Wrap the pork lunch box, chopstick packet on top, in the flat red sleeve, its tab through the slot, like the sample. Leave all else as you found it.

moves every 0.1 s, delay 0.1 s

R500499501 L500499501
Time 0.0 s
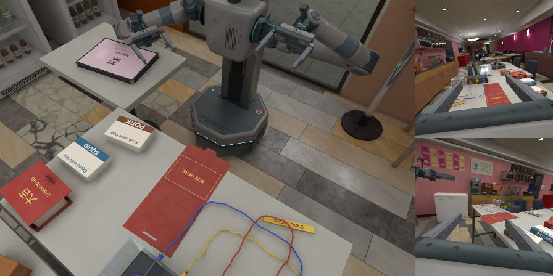C551 R448679503552507415414508449128e376719623 L555643446442507419419497558128e666683500

R500497501 L500497501
R500493501e500494499 L500493501e499494499
R500487501e500488500 L500486502e500487500
R501480502e500481500 L500480502e500480500
R501474502e500476499 L501473502e499476498
R500469502e500473497 L500469501e497474496
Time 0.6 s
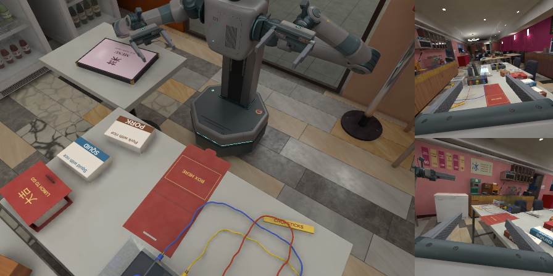C551 R448675503552507415414508449128e376715623 L555639446442507419419497558128e666679500

R500468501e500472497 L500468501e497473496
R500471501e500473498 L500470502e498473498
R500473501e500474499 L500472502e499474499
R500473501e500475499 L500473502e499474499
R500474501e500475500 L500475501e500474500
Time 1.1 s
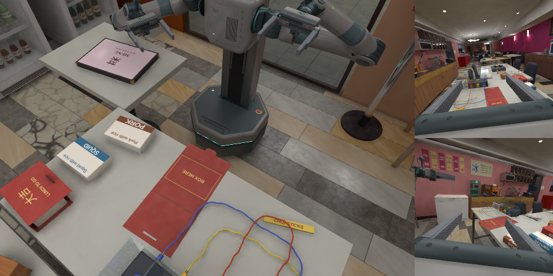C551 R448663503552507415414508449128e376704622 L555626446442507419419497558128e665668499

R500474501e500475500 L500474501e500474500
R500474501e500475500 L500474501e500474500
R501473502e500475500 L500473502e499474499
R501473502e500475500 L500473502e499474499
R501473501e500474499 L500472502e499474499
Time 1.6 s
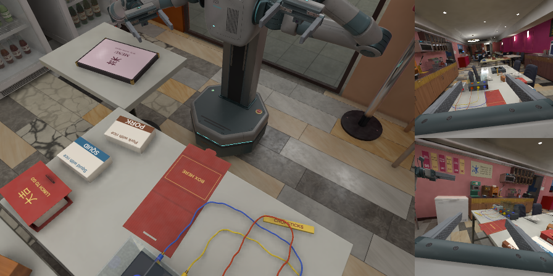C551 R448652503552507415414508449128e376692622 L555615446442507419419497558128e665657499

R500473501e500474499 L500472501e499474499
R500474501e500475500 L500473501e500474500
R500474501e500475500 L500474501e500474500
R500474502e500475500 L500475502e500474501
R500478502e501477502 L500478502e502475502
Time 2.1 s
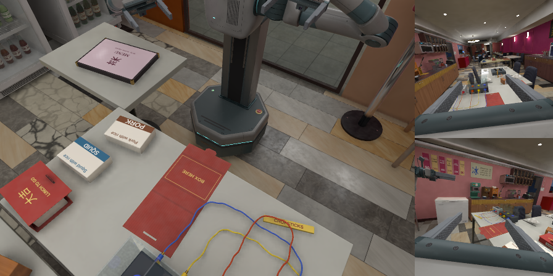C551 R448639503552507415414508449128e376679622 L555603446442507419419497558128e665643499

R500483502e501482502 L500483502e502480503
Re501490501
L501495501
hold
hold
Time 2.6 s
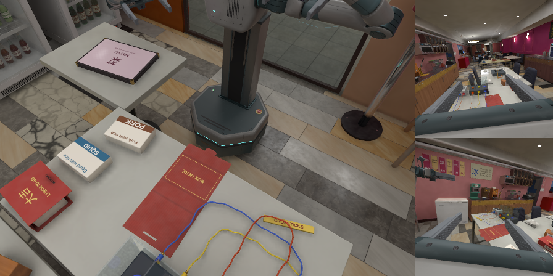C551 R448634504552507415414508449128e376674623 L555598446442507419419497558128e666638500

hold
L500498502
hold
B501501500
B502506498
B505514496
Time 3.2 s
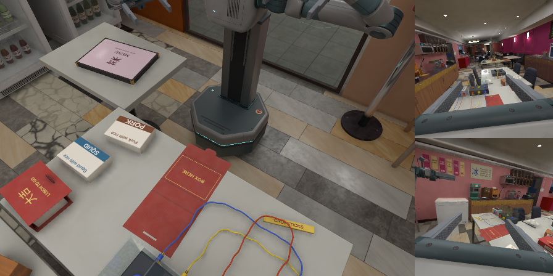C551 R448634503551507415414508449128e376674623 L555598446442507419419497558128e666638500

B509522493
B512528491
B515535489
B518541487
B520547485
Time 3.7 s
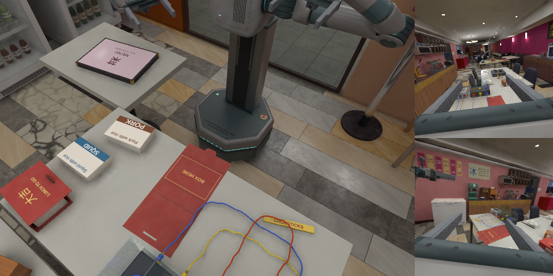C551 R453634493549507413413508452128e384674616 L558598432439507421421497561128e670638485

B521551483
B523556482
B525559481
B527562481
B528564480
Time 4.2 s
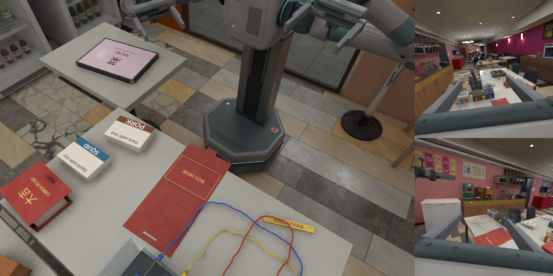C551 R463634472543507410410508458128e402674600 L564598404434507425425497566128e678638450

B528565479
B527564479
B527563480
B526562480
B525559481
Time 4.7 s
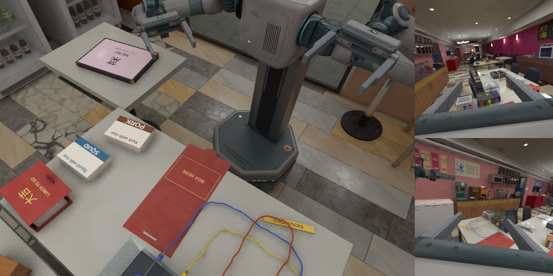C551 R473634445535507407407508465128e421674578 L568598369428507431430496572128e686638407

B524556482
B522552484
B520547485
B518541487
B515535489
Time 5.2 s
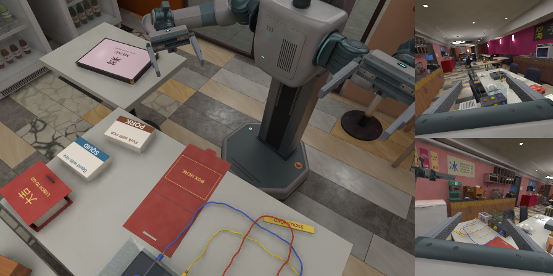C551 R479634423529507405405508471128e437674558 L569598341424507435435496576128e689638370

B512529491
B509522493
B506514495
B502506498
hold
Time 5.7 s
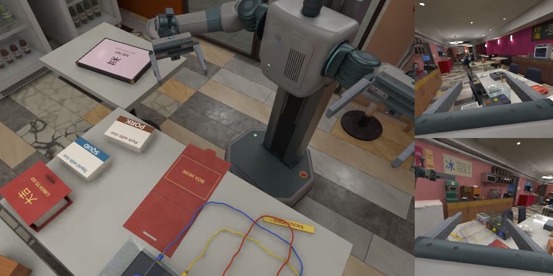C551 R481634413527507404404508474128e444674548 L569598329422507438437496578128e690638352

hold
hold
hold
hold
hold
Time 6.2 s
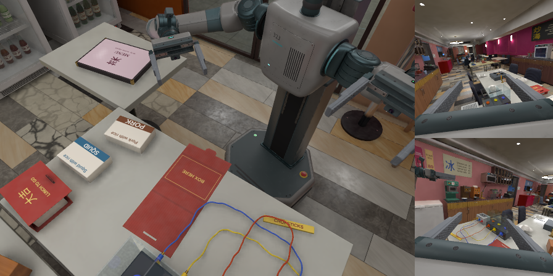C551 R481634414527507404404508474128e444674548 L569598330422507438437497578128e690638352

hold
R496505503501498501500 L495504503500502501500
R490512504503496503500 L487511504500504502500
R480525506506492506500 L475522505500508505500
R472535509508489508500 L464531507500511507500
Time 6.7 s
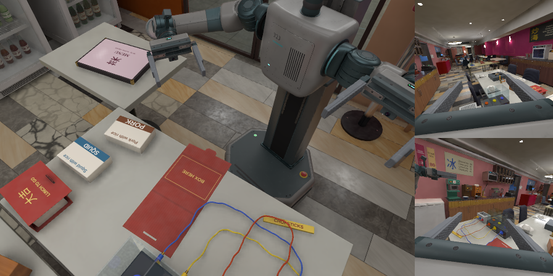C551 R478638414531511405405506470128e444674550 L565601330420505441441495580128e691639353

R466543511510487510500 L456538509501514508500
R464546513511485511500 L452542510501516509500
R463546513511484511500 L452543510501517509500
R463547513511484511500 L453544511500517509500
R464546513510485511500 L455542511500516509500
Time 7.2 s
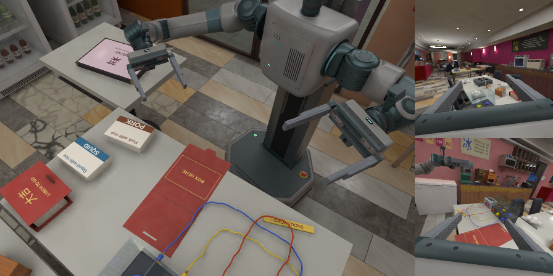C551 R464656418545529416412499452128e445677550 L546617333409495458459488590128e690640352

R465544513510486511500 L457540512499515508500
R466542513510487511500 L460537514497514508500
R467540513510487511500 L463534517494513507500
R466541512510487510500 L465532520491513507500
R465541512511487511500 L466532523489513506500
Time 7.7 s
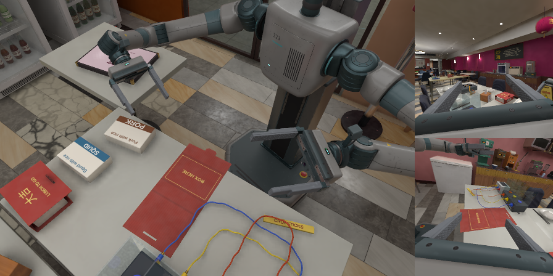C551 R448675423556548432425494434128e443677541 L528634338404483479480488597128e679646344

R464542513511487511500 L466532525487513506500e463534485
R465541513510487511500 L467531526486512507500e462538487
R466539513510488510500 L469529526486512507500e463540490
R468538512510488510500 L470529525486511506500e463538492
R469536511509489509500 L471528524486511506500e463529492
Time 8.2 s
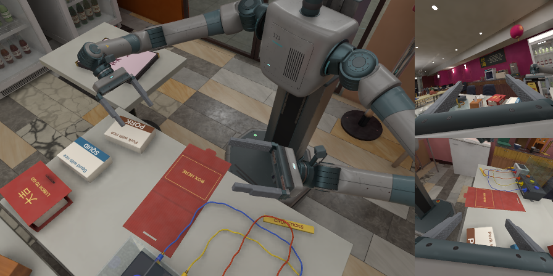C551 R431695429559566454442495419128e441672526 L512649349404471503501508600128e661664338

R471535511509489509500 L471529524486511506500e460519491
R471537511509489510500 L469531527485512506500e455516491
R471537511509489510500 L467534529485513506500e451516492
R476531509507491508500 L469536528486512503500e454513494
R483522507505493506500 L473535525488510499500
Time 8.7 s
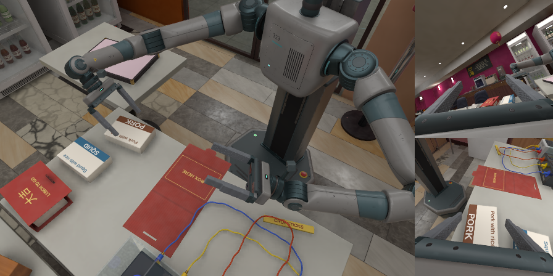C551 R420709433557577471455499411128e441668515 L499662358409466524515527595128e647671335

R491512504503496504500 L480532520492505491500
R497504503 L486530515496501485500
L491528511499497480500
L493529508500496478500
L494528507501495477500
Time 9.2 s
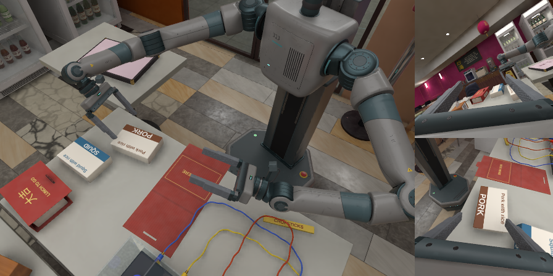C551 R416714434555580476460500408128e441666509 L491676365406484530524531592128e638672333

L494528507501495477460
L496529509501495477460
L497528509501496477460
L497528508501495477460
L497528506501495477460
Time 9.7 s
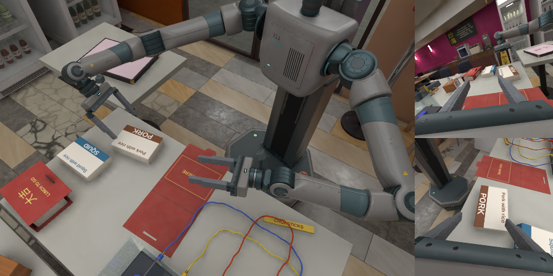C551 R416714434554580476460500409128e441666509 L489688368404516524527521594068e638680336

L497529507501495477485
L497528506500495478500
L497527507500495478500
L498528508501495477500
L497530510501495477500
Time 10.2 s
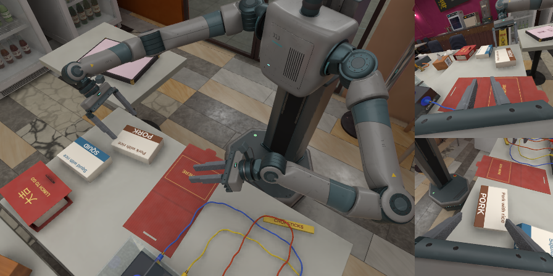C551 R416714434554580476460500409128e441666509 L487701370413547518525510596038e628682336

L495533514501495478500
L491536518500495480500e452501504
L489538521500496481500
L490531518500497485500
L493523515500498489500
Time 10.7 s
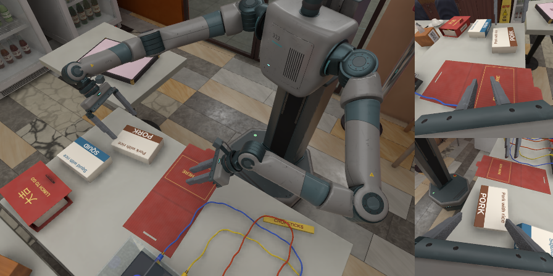C551 R416714434554580476459500409128e441666509 L483716377431571513520501598038e610682336

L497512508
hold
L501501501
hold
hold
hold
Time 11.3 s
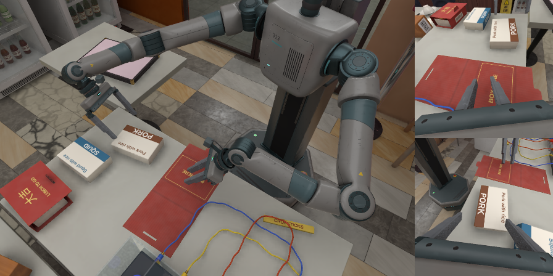C551 R416714434554580476459500409128e441666509 L482721380436575512519500598038e602683338

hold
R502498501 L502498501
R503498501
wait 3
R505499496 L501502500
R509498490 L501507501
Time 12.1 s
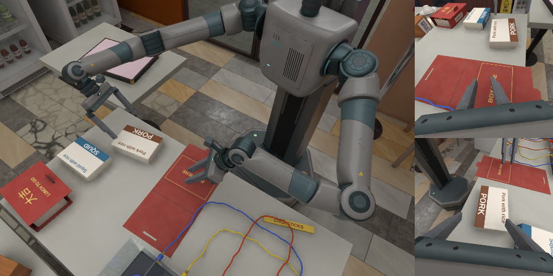C551 R416713434554580476459500409128e441666510 L482721380436575512519500598038e602683338

R516498481 L500514502
R521499474 L500518502
R524503473 L500518502
R524508475 L501516502
R520516482 L501511501
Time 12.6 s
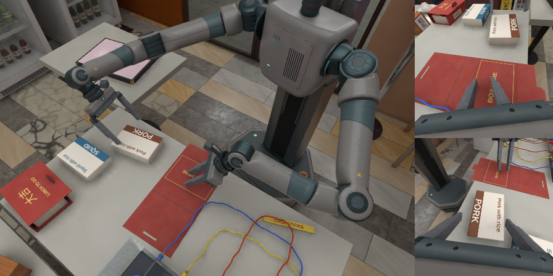C551 R423714426554580476460500409128e442668506 L482726380436575512519500598038e603687339

R516523488 L500506501
R513527493
R511527495
R508522496
R506515498
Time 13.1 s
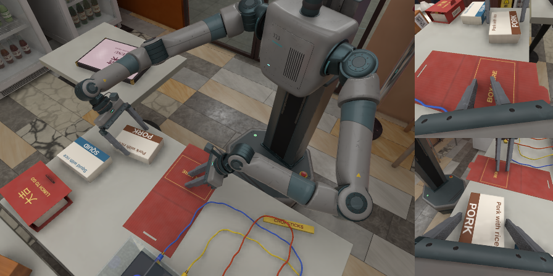C551 R430723420554580476460500409128e444674505 L482729380435575512519500598038e604688340

R504508499
hold
hold
R501499500500501499497
hold
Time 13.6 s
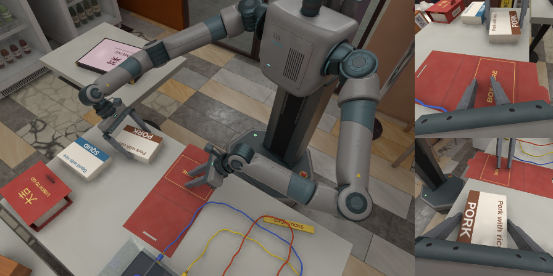C551 R431727419554580476459500409126e445677505 L482729380435575512519500598038e604688340

R501499501500500500497
R501499501500500500497
R500499501500500500497
R500499500500500500497
R501499500500500500497
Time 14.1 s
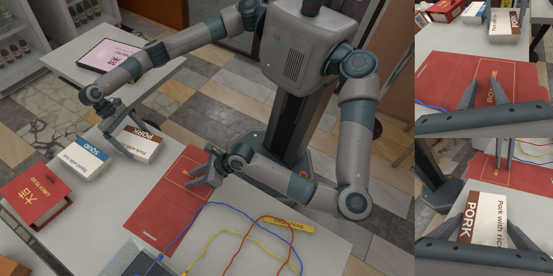C551 R431727420555580476459500409119e445677505 L482729380435575512519500598038e603688340

R501499500500500500497
R501499501500500500497
R501499501500500500497
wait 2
L501502501
R501495501 L502502504
R501490501 L504502507
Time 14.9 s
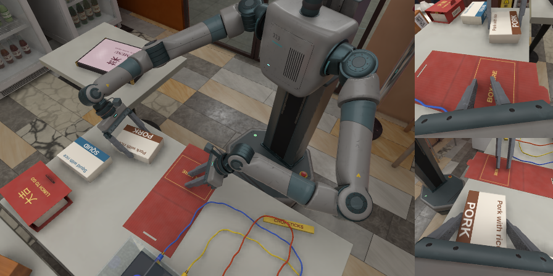C551 R431727419555580476459500409115e445677505 L482729380435575512519500598038e604688340

R501480500 L509502514
R501472500 L513502520
R500471501 L515503524
R500477501 L515503524
R500486501 L513503521e499504502
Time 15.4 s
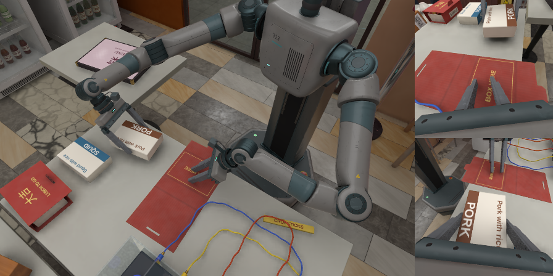C551 R431719420555580476459500409115e443673505 L486729387435575512519500598038e605691341

L510503516
L507503510
hold
hold
hold
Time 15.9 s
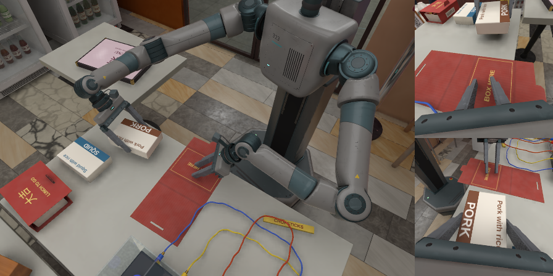C551 R431718419555580476459500409115e443672505 L488729391435575512519500598038e605691341

hold
R508498498 L502501502
R517498494499501500500 L502498502
R531498487499502500500 L505491500
R543498481500502500500 L509483497
R552499477500503500500 L519474488
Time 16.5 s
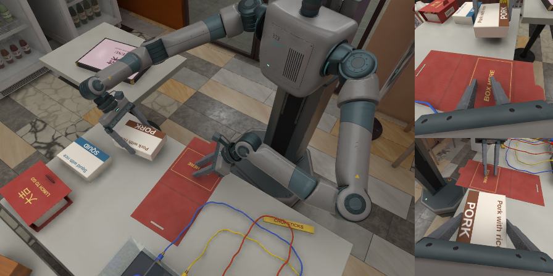C551 R437718417554580474458500409115e443674507 L489728391435575512519500598038e605691341

R558499474500503500500 L530470480
R559499474500503499500 L540470474
R560499474500503499500 L547473471e553470485
R559499474500503499500 L551479468
R559499474499504500500 L554485467500501499500
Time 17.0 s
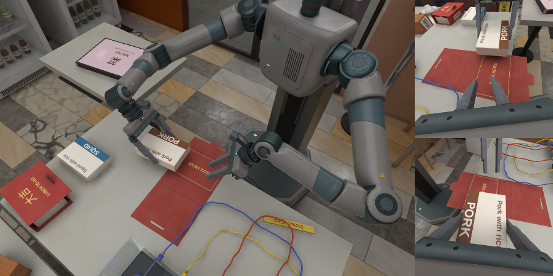C551 R461718406553580473453500412115e446680506 L503716381435575512519500598038e618681335

R558500475 L556491467
R556502476499503499500 L557494468500501499500
R550507479500502499500 L557496468500501499500
R543511482500502499500 L557497468500501499500
R531515488 L556497468500501499500
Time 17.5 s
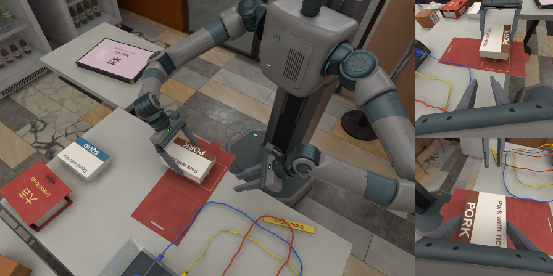C551 R485721395551580470449500414115e450686499 L528713367436576513520500598038e649669335

R520516492 L556496468500501499500
R510512497 L556495468500501499500
R504507499 L557496468500502499500
R501503501 L557496468
L556497468500501499500
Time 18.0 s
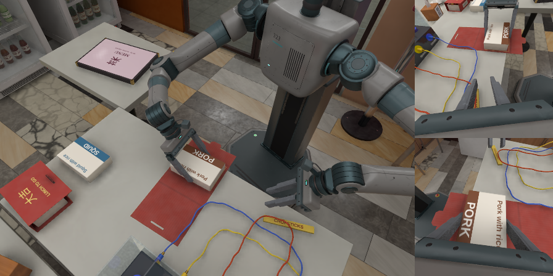C551 R492727392552580470449500414115e453690495 L555712351438577515522500598038e681650346

L554500469499501499500
L550506471499502498500
L544515475
L537522480500502498500
L528522486e508499506
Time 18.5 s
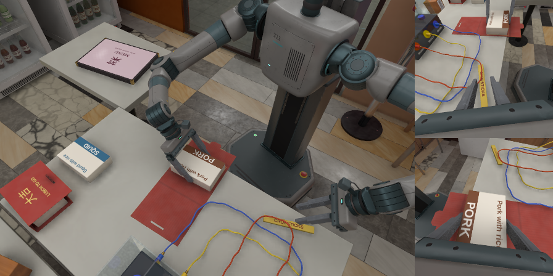C551 R492727392552580469449500414115e453691496 L574714340439578515524500597038e692639354

R500499501500500500512 L519518491e503502503
L510510495
hold
hold
hold
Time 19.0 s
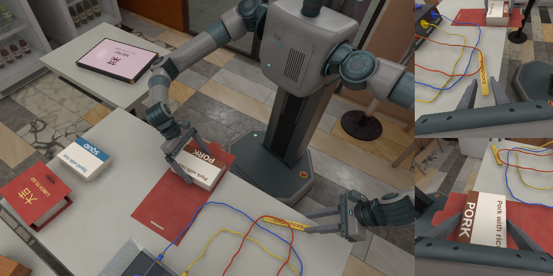C551 R492727392552580469449500414127e453691495 L581721336440578516525499597038e695638356

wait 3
R499499502 L499498503
hold
hold
R500499502
hold
hold
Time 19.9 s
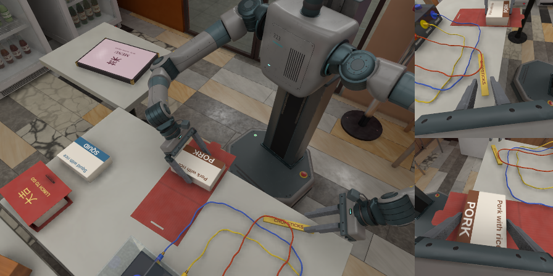C551 R492727392552580469449500414127e453691496 L580721337440578516525499597038e695638356

L498503501
L496508502
L493515503
L492520504499500500500
L492519503
L494514503
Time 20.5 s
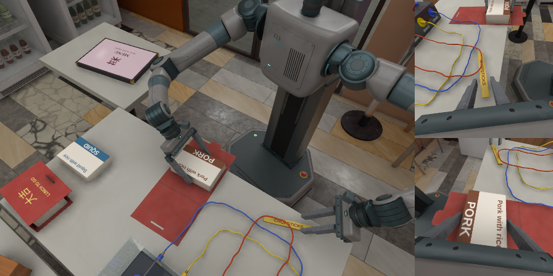C551 R492727392552580469449500414127e453691496 L578726337440578516525500597038e692641354

L497507502
hold
hold
L500499501500500500497
hold
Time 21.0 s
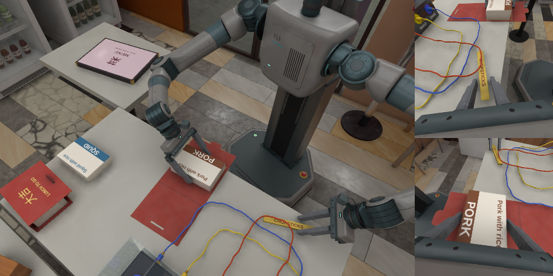C551 R492727392552580469449500414127e453691496 L577729337440578515525500597038e691643353

hold
L500498501500500500497
hold
L500499501500500500497
hold
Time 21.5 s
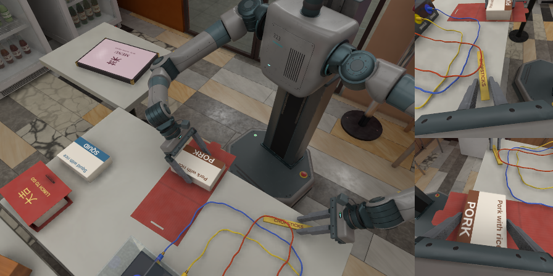C551 R492727392552580469449500414127e453691496 L577729337440578516525500597032e691643353

L500499502500500500497
hold
L500498502500500500497
L500499501
L500499501499500500497
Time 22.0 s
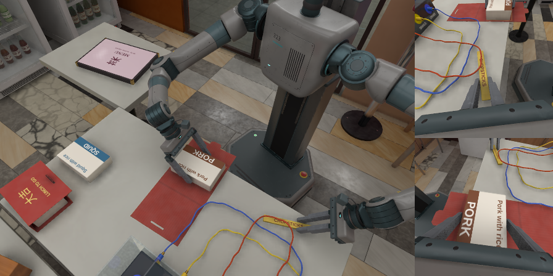C551 R492727392552580469449500414127e453691496 L577729337440578516525499597024e691643353

hold
hold
hold
L501499504
L502498508
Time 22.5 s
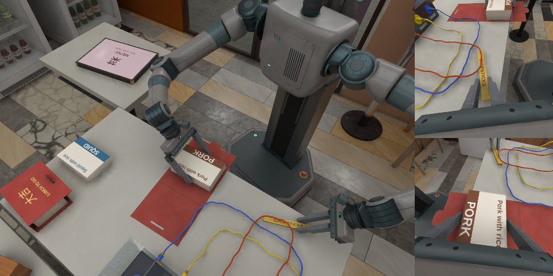C551 R492727392552580469449500414127e453691496 L577729337440578515525500597023e691643353

L504497515
L505495519
L505488520
L505480518
L504470514
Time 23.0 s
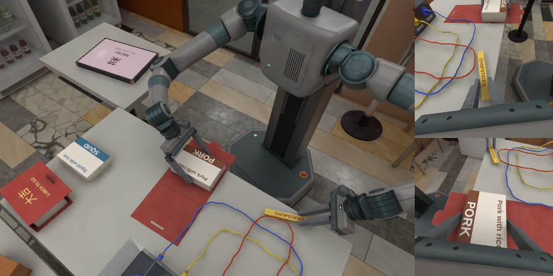C551 R492727392552580470449500414127e453691496 L578726344440578515525500597023e694639356

L503465510
L501468507
L501476505501501500500
L500486504
L500493502
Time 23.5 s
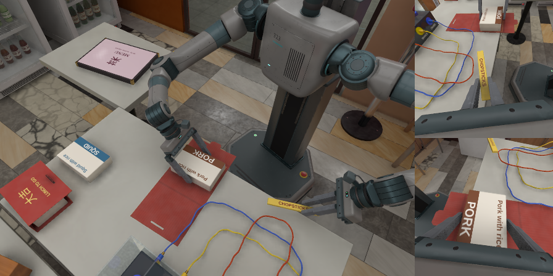C551 R492727392552580469449500414127e453691496 L579715347440579516525500597023e697635359

hold
hold
hold
R499494502 L494497505
R497487503 L485496509500501500500
R494475505 L471494517500503500500
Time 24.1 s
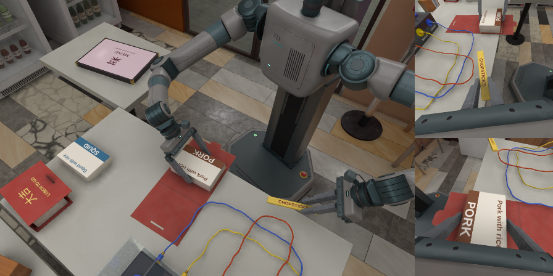C551 R492726392552580470449500414127e453690496 L578714347440578516525500597023e697635359

R492466506 L459492522499504500500
R491463510497499501500 L450492527499505500500
R490466515494499502500 L445493530500505500500
R491477522489498504500 L443495531500506501500
R492487528485497505500 L443497532500506501500e440540469
